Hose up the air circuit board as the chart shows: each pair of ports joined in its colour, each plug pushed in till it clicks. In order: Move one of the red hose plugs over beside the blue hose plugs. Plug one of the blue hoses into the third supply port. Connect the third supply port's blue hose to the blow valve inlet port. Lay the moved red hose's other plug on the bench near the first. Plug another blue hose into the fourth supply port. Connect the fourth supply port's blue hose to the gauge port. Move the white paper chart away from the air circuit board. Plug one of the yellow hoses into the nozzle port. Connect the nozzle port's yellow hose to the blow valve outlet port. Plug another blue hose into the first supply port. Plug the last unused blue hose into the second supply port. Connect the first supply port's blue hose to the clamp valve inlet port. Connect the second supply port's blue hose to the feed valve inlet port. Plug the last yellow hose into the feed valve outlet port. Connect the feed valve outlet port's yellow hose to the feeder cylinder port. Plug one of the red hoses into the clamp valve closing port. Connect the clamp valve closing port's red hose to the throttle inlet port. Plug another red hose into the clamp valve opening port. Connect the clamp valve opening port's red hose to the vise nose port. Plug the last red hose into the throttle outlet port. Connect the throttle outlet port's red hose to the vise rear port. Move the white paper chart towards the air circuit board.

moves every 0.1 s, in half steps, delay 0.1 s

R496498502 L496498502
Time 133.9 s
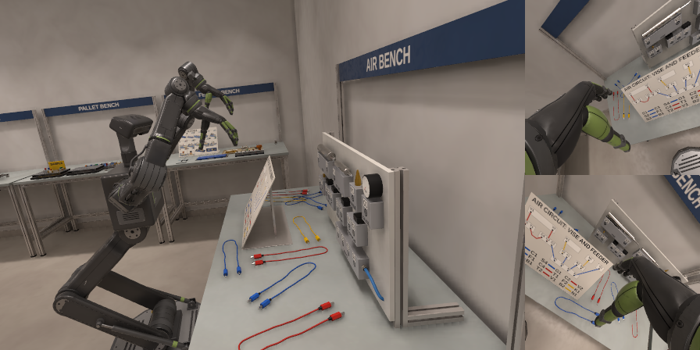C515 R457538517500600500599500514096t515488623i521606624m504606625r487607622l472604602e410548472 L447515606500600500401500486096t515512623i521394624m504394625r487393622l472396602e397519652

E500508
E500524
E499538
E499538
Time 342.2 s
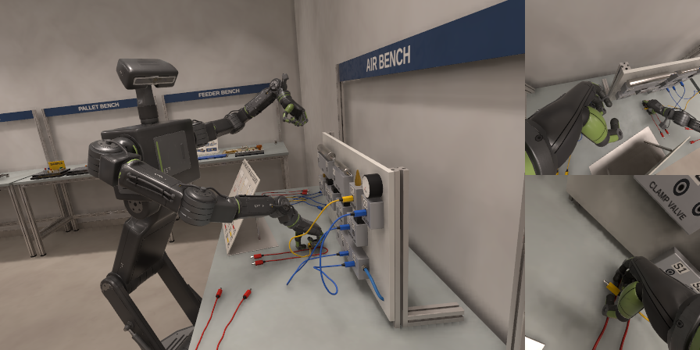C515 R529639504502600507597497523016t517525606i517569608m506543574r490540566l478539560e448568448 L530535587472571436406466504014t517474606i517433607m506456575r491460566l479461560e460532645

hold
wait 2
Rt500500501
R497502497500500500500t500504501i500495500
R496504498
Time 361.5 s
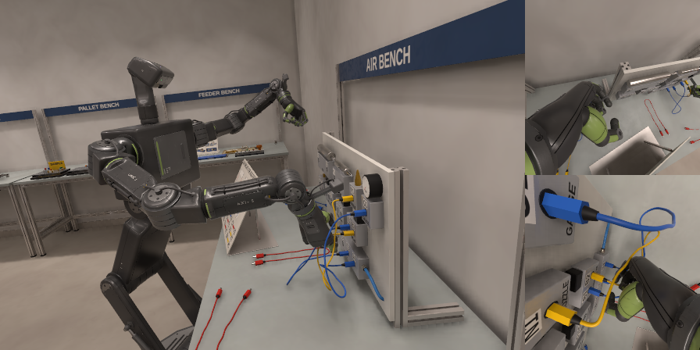C515 R536594444550542576503586450012t517528606i517566608m507543574r490540566l479539560e432558418 L530535588472571436406466504014t517474606i517433607m506456575r491460566l479461560e459532645

R410462486496502500500
R405450478494502502500
R411442474492504502500
R417438467490504502500
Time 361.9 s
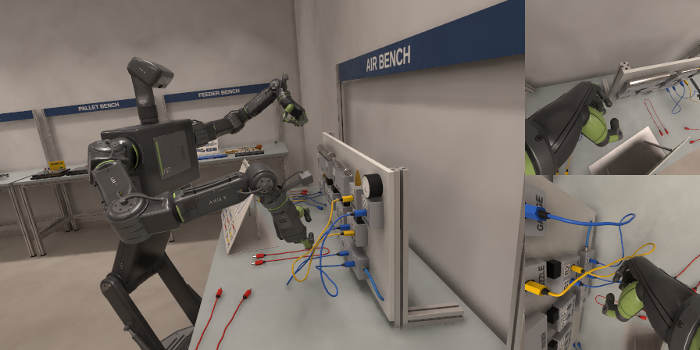C515 R518586440552546572502584446014t517526606i517567608m507543575r490540566l479539560e416556406 L530535588472571436406466504014t517474606i517433607m506456575r491460566l479461560e459532645

R422436461488502502500e437462461
R424436453486500501500e439458466
R424438449484498501500
R426438445480498499500
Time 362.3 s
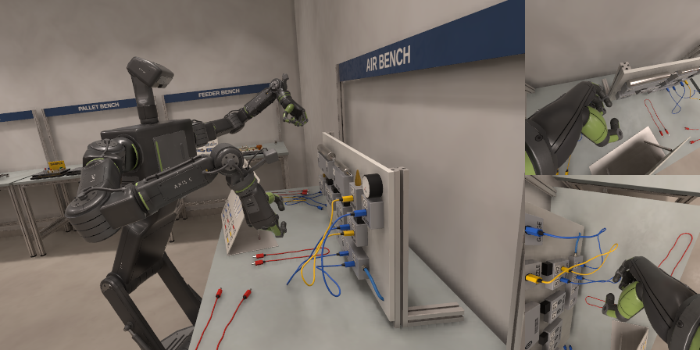C515 R502574431553553566500578438014t517526606i517567608m507543575r490540566l479539560e403548398 L530535588471571436406466504014t517474606i517433607m506456575r491460566l479461560e460532645

R428440443478496497500
R426444441476496497500
R424448439476496497500
R426452437476496495500
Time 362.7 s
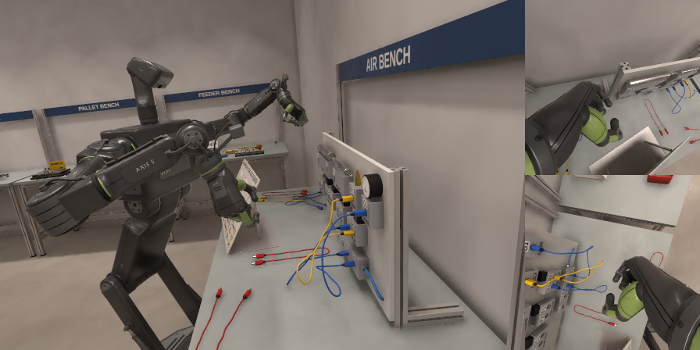C515 R486562419554562557502567425014t517526606i517567608m507543575r490540566l479539560e388541394 L530535588472571436406466504014t517474606i517433607m506456575r491460566l479461560e460532645

R424454437478496495500
R422454439478496495500
R422456441478496493500
R422456441478496493500
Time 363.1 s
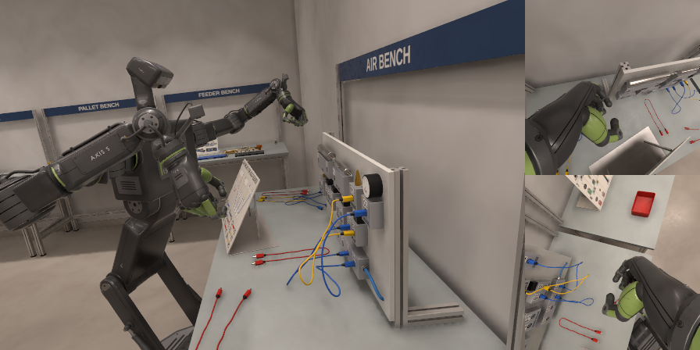C515 R470553406555569547507553415014t517526606i517567608m507543575r490540566l479539560e370536394 L530535588472571436406466504014t517474606i517433607m506456575r491460566l479461560e460532645

R422456443480498493500
R422454445484502491500
R422450447486504491500
R430454457490504494500
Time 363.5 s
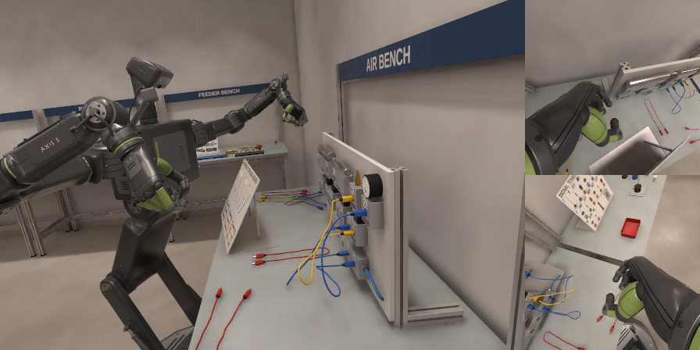C515 R454543393559572538510540409014t517526606i517567608m507543575r490540566l479539560e352531399 L530535587472571436406466504014t517474606i517433607m506456575r491460566l479461560e460532645

R441458466492504496500
R457466474494504496500
R473474483494504496500
R486486491496504498500
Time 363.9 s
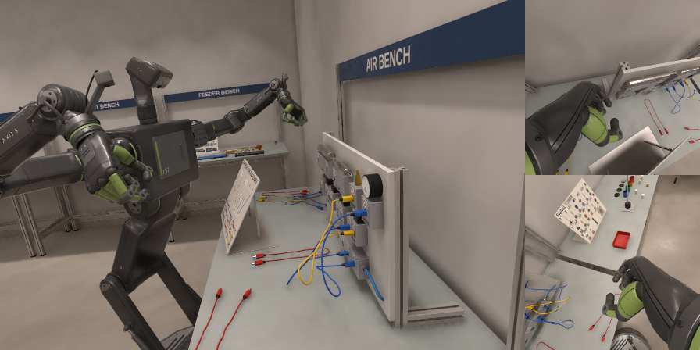C515 R443535386562571532508535407014t517526606i517567608m507543575r490540566l479539560e343529403 L530535588472571436406466504014t517474606i517433607m506456575r491460566l479461560e460532645

hold
R498498500
hold
hold
hold
